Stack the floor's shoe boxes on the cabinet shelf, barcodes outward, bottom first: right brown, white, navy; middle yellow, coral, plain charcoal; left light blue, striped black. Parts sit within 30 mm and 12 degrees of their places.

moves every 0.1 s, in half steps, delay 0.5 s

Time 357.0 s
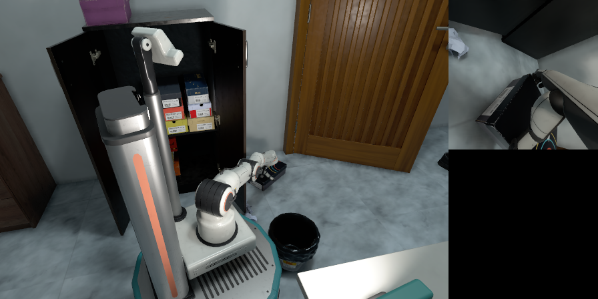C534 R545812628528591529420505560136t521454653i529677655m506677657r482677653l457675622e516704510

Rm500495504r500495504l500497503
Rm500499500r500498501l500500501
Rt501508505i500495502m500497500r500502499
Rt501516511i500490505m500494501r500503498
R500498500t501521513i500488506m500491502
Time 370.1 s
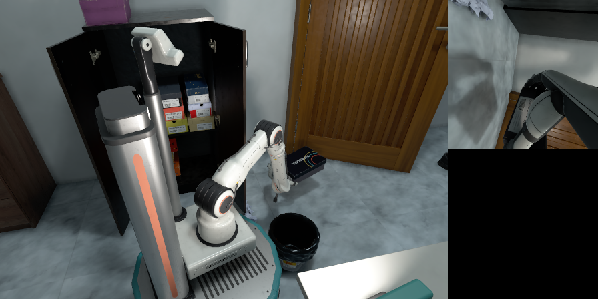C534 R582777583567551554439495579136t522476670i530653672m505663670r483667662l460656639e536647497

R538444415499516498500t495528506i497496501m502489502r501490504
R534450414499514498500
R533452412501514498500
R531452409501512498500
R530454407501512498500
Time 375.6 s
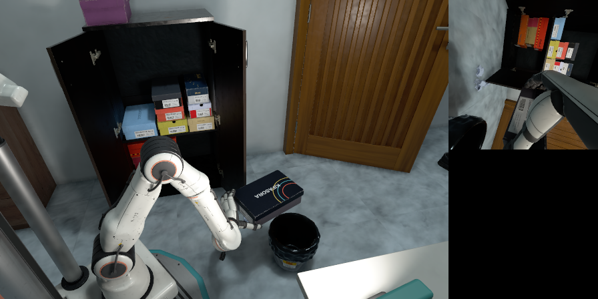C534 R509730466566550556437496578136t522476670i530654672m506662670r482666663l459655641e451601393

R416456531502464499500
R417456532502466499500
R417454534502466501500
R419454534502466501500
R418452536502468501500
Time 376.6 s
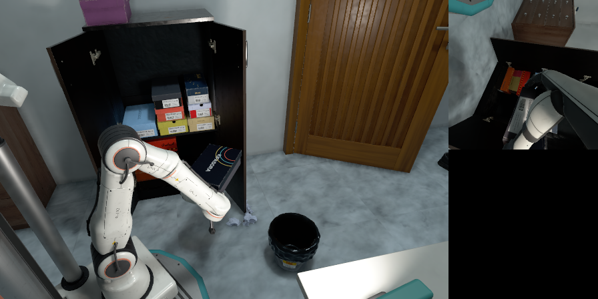C534 R461708484521550584404497526136t522476670i530654672m506662670r482666663l459655641e429591392

R419452541503476503500
R419452541503478503500
R417454540504480501500
R415454539504482501500
R416456537504482501500
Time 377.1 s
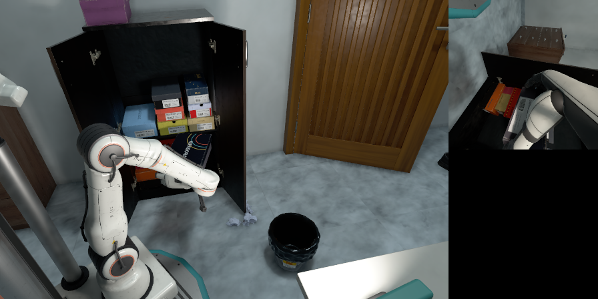C534 R438696495500551586400497502136t522476670i530654672m506662670r483666663l459655640e418588391

R416456537504484501500
R416458536503486503500
R422460531503486503500
R432466524503488503500
R440472518503492503500
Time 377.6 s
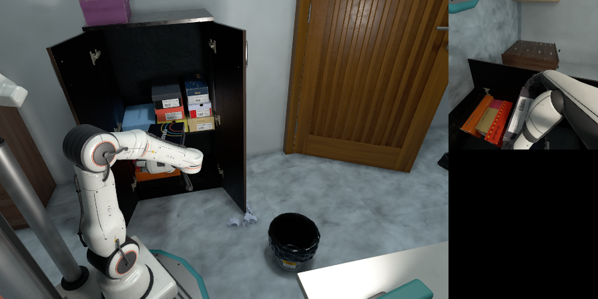C534 R414684506484551584401497484136t522476670i530654672m506662670r483666663l459655640e412587389

R455478512503494503500
R469484507504494501500
R484490504
R493494502
hold
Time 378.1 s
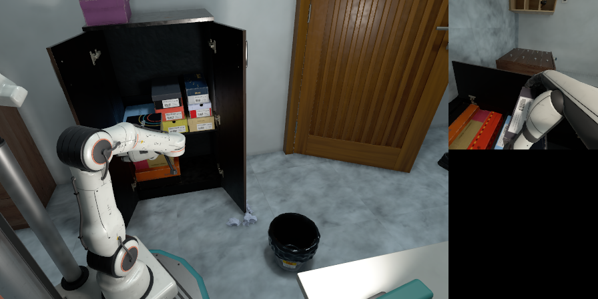C534 R392674514475551582404496473136t522476670i530654672m506662670r483666663l459655640e409587389

hold
hold
R486494512501498502500
R472490529
R463488547
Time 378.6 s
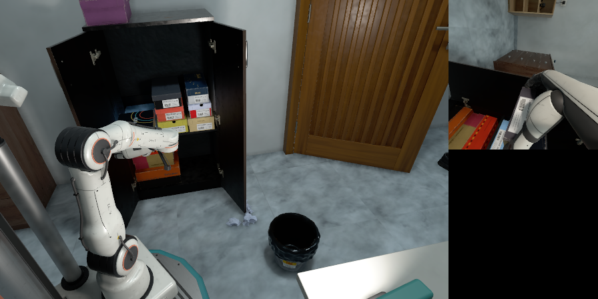C534 R386672516472550582405496470136t522476670i529654672m506662670r483666663l459655640e408587389

R461488561
R468494572501500502500
R478498581
R486500583
R486500583
R486500583
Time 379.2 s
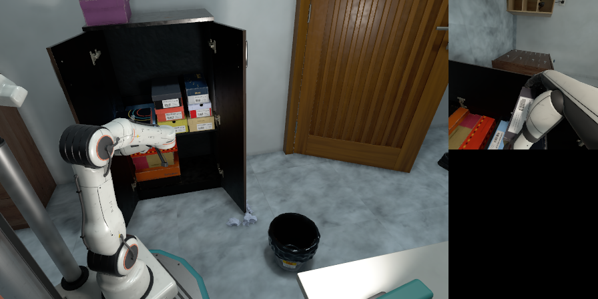C534 R380670522471550581405495469136t522476670i529654672m506662670r483666663l459655640e408587393

R486500583
R487500586
R487500586
R486500581
R485500577
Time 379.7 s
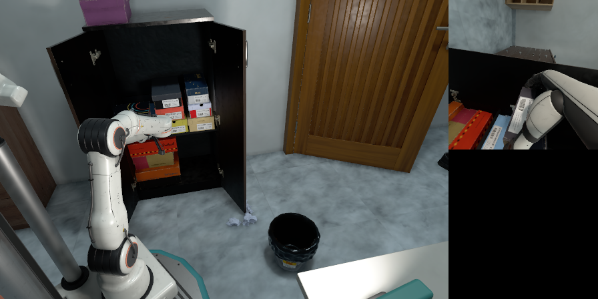C534 R374671544470551581405495469136t522476670i529654672m506662670r483666663l459655640e410593412

R488498569
R491500558
R494504542
R496508526
R498510514
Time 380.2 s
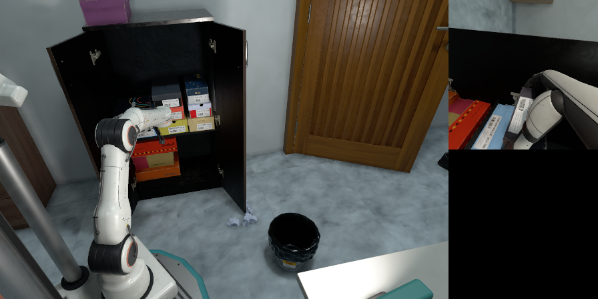C534 R369672567470551581405494469136t522476670i530654672m506662670r483666663l459655640e410603431

R499514504
R500516500t494531506i499499500l502502499
R501516498501500498500t496523506m500492502r501491504l501502498
R501508498t498508502i499500500m500497501r500496502l501500500
Rt500499500i500501500m500501500r501500500l501498501
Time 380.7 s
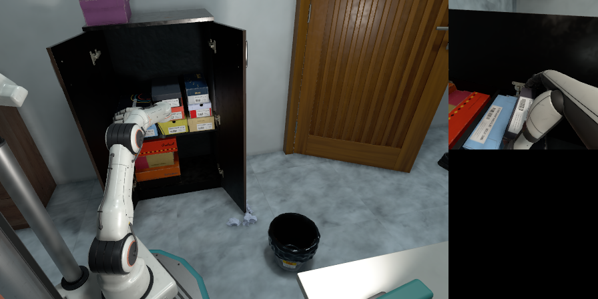C534 R367674582470551581405494469136t522476670i529654672m506662670r483666663l459655640e409613442

Rt498499499i500502499m500501499r501501499l500499500
Rt500499499i500502498m500502498r501501498l500502499
Rt504499499i500503498m500502498r500502498l501503498
Rt506495496i500508495m500505495r500503496l501505496
Rt499488493i500514491m500509492r500504495l502507494
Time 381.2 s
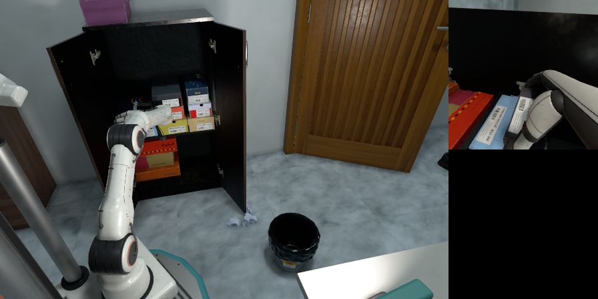C534 R366678582471551581405495469136t522475669i530654671m506663670r482667663l459657639e409615444

Rt494489495m500506494r500506494l501513488
Rt496493496i500507495r500503498l500509492
Rt499495497r499500500l499503497
Ri500502500r500498501
Ri500501500
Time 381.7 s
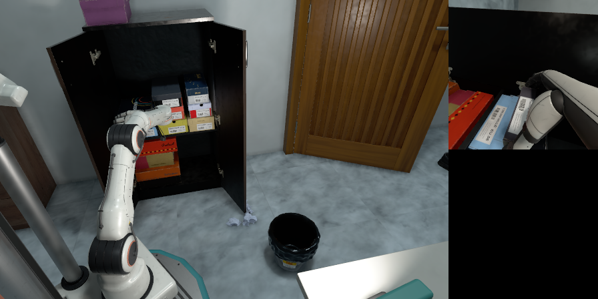C534 R366678582471550581405495469136t526471667i530659668m506667667r483670660l459659637e409615444

hold
hold
R504496480
R508494461t500504501i500498502m500497502r500498502l501497503
R510488453t500510505i500492507m500492507r500492507l501492507
R507484454501498496500t500513507i500488509m500489509r500489510l501488510
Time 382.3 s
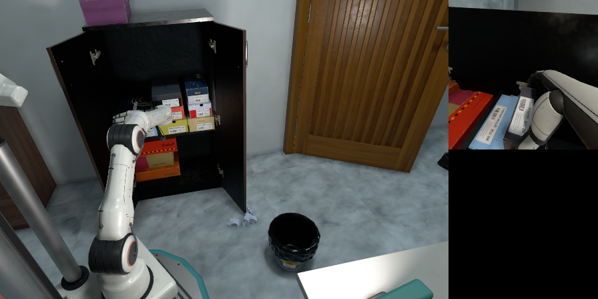C534 R366678582471550581405495469136t521459661i530672660m506673661r482673656l459670628e409615444

R505480464502498492500t500512508i500487509m500488509r500488509l500489509
R504478472502498492500t500507505i500488508m500488508r500487508l500491507
R503486484t500501500i500489507m500488507r500487507l500491507
R500492494i500488506m500488505r500488505l500489507
Rt500502501i500486503m500488502r500489502l501490506
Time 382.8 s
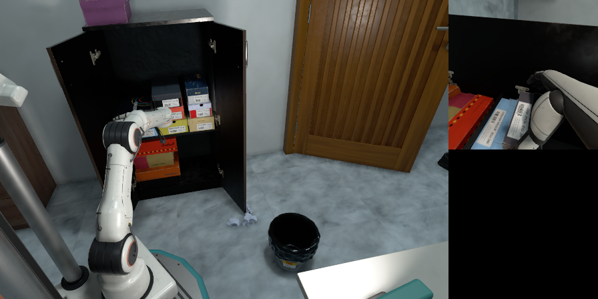C534 R368677575471550582405496469136t521467665i530667665m506667666r483668661l460663634e410609438

Rt500509505i500488501m500489500r500489500l501492504
R501498498t500511506i500490500m500488500r500489500
Rt500511504i500496500m500495500r500495500l500498501
Rt500510502i500497500m500496500r499496500
Rt500508501
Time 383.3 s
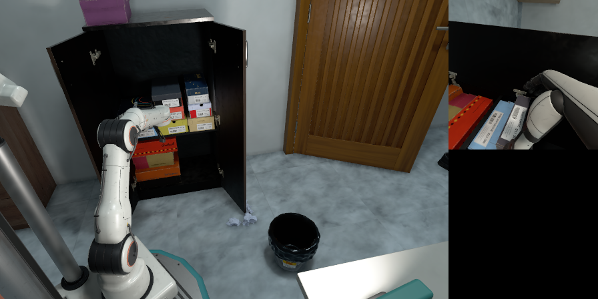C534 R369673570472550582405500468136t521476670i530647678m506647678r483647673l460646646e409604432

Rt500506500
Rt500505500
Rt500504500
R500498500i500498500m500499500l500496502
R497498510t500506501i500496500m500498500
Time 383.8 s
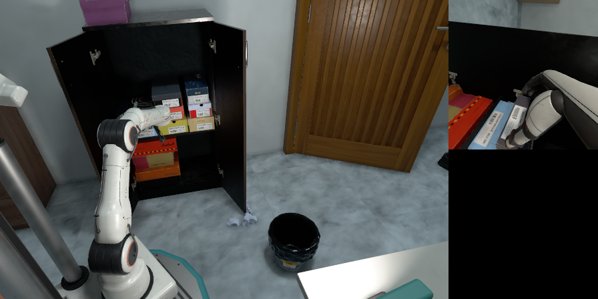C534 R369673570472550582405500468121t521492677i530633678m506634678r482635673l461640649e409605433

R496498520t500501500i500501500m500500501
R494498525m500501500
R494496527
R493496531
R493496538
R492498541
R491498543
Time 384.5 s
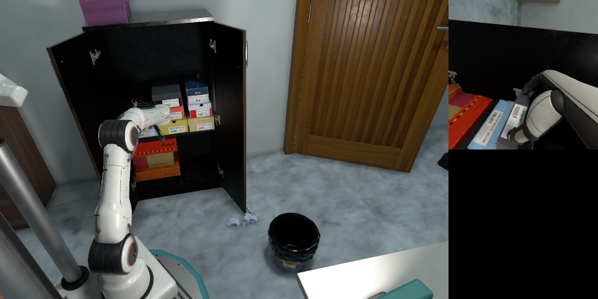C534 R368674572472550582405500468109t521502677i530631678m506632678r482634672l461636651e409606435

R491496543
R492496541
R492498535
R492498527
R496496513
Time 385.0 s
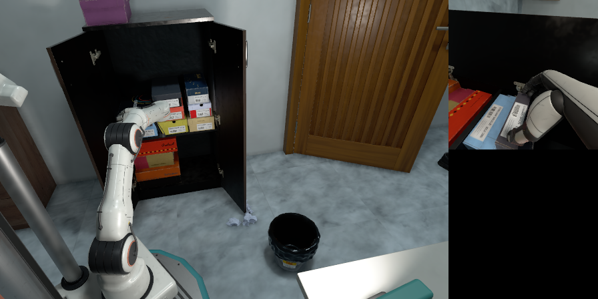C534 R366674582472551582405500467112t521500677i530633678m506634678r482634672l461636651e409613442

R500496500
R504494478
R509492457t500497500i500503500m500503500r500503500l500502499
R511488434
R514488417t500497500
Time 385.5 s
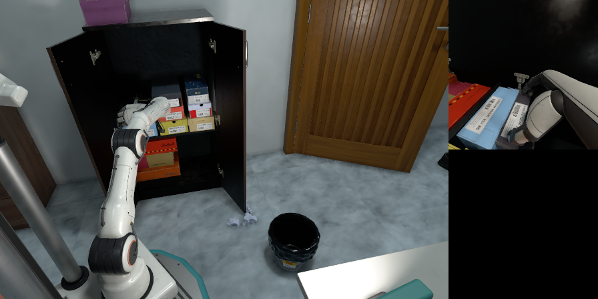C534 R364674593472551581405500467112t521500677i530633678m506634678r482634672l461636651e408624451

R516488405t500493500i500506500m500507500r501507500l500505498
R517488401t500497500i500503500m500503500r500503500l500502499
R519488401t500494500i500506500m500507500r500507500l500505498
R517488407t500497500i500503500m500503500r500503500
R514490419t500493498i500507499m500508500r500508500l500506497
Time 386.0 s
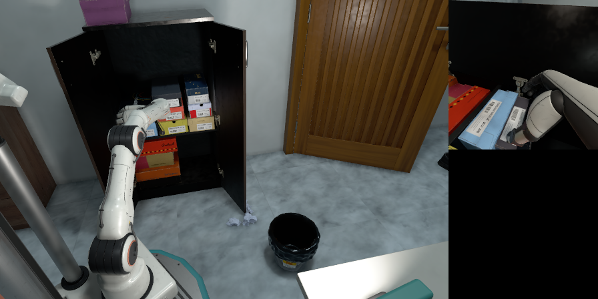C534 R366672585472550582405500468117t521497677i530636678m506636678r482636673l461637651e409615444

R512492433t501498499i500503499m500503500r500503500l500503498
R509494450t500493497i500507497m500507498r500507498l500505497
R506494466t500489494i500511494m500511495r500511495l500509494
R504496480t500487494i500511494m500511494r500511494l500511493
Rm500507496
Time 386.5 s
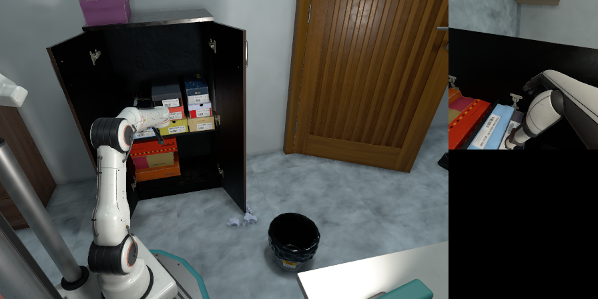C534 R370670559472549583405500468134t521489677i530644678m506644678r482644673l461643648e409598422

R501498498
Rt500500499
hold
hold
hold
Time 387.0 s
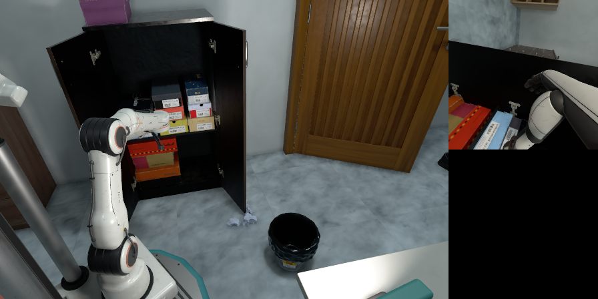C534 R373668547472550582405500468136t522476671i530657672m506657673r482658668l460654641e409593412

hold
hold
hold
hold
hold
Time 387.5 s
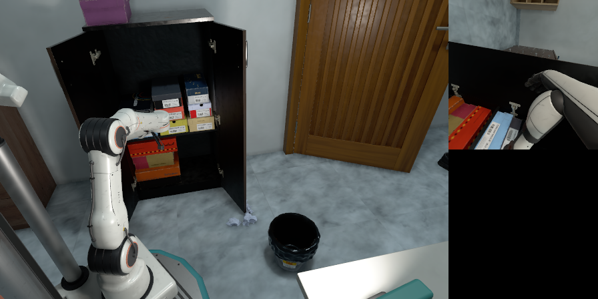C534 R373668547472550582405500468136t521474669i530659671m506660672r482660666l460657639e409593412

hold
hold
hold
hold
hold
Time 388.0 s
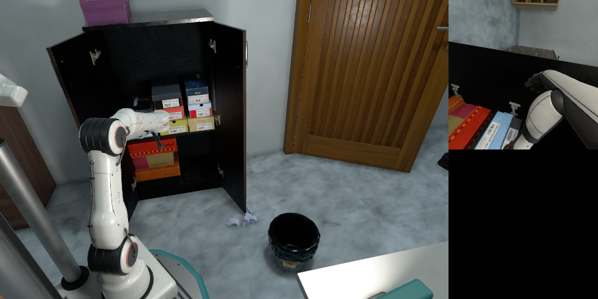C534 R373668547472550582405500468136t521474669i530659671m506660672r482660666l460657639e409593412

hold
hold
hold
hold
hold
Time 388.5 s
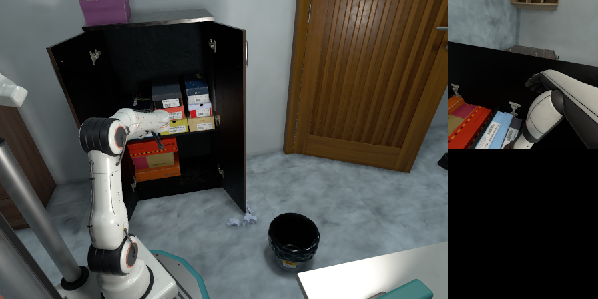C534 R373668547472550582405500468136t521474669i530659671m506660672r482660666l460657639e409593412

done
